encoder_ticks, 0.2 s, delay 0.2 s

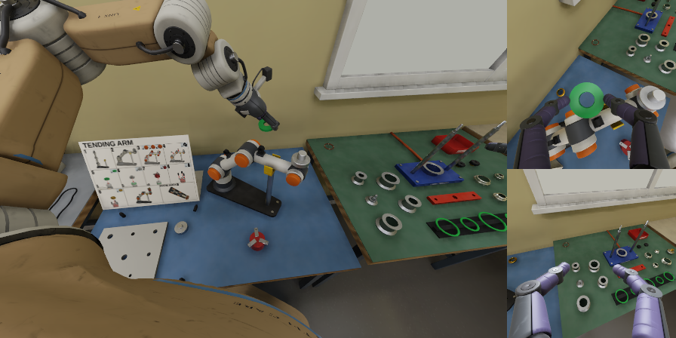R joints 140 65 -125 120 -45 -19 -139, 530 -341 447, 85 15 -51, 17 -99 0, 66, tips 0 -42 146, 0 41 147. L joints 115 37 -96 108 -65 -9 -135, 520 175 384, 59 -26 -76, -43 -90 -4, 51, tips 0 26 146, 0 -41 146. Torso joints 546. Base. Head 24 47. Camera 92 32 663, 62 28 -73, 41 -91 0
3640,2783,622,3415,1535,1837,465,66,0,-42,146,0,41,147,3355,2474,952,3276,1307,1941,515,51,0,26,146,0,-41,146,546,0,0,2048,2322,2582

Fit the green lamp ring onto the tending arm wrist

3640,2784,622,3415,1535,1838,465,66,0,-42,146,0,41,147,3371,2315,973,3152,1280,2101,421,36,0,20,144,0,-31,145,546,0,0,2048,2322,2582
